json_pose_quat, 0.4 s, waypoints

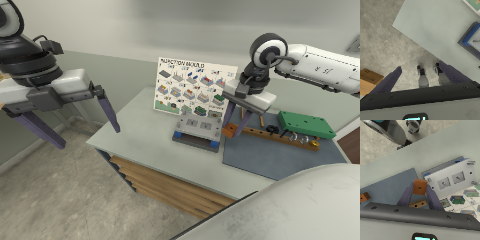R 342 -326 150, 0 0 -100, 96 29 0, 41. L 436 115 224, 0 0 -100, 0 -100 0, 128. Base. Camera 145 -32 488, 65 -28 -70, -39 -92 0
{"right": {"position": [0.342, -0.326, 0.150], "rotation": [0.002, -0.595, -0.804, -0.001], "gripper": 0.041}, "left": {"position": [0.436, 0.115, 0.224], "rotation": [0.000, -1.000, -0.001, 0.000], "gripper": 0.128}, "base": [0.000, 0.000, 0.000]}

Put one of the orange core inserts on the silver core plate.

{"right": {"position": [0.396, -0.293, 0.154], "rotation": [-0.001, -0.743, -0.669, -0.002], "gripper": 0.001}, "left": {"position": [0.436, 0.115, 0.223]}}
